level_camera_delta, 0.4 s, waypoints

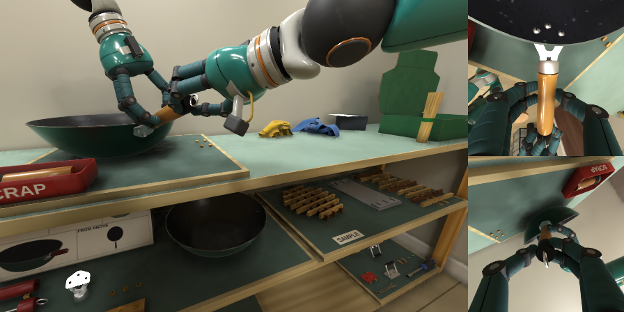R -79 12 330, -75 33 57, -66 -44 -61, 18, tips 0 -20 144, 12 13 145, -12 16 146. L -151 36 385, 41 91 1, 53 -25 81, 21, tips 0 20 145, 12 -18 146, -12 -18 146. Base. Camera 943, 0 30 95, 100 0 0

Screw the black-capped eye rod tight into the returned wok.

R499501501423533558486t500529485i500479490m500473487 L500500499500500500485t500465481i500529486m500532483 B500500500
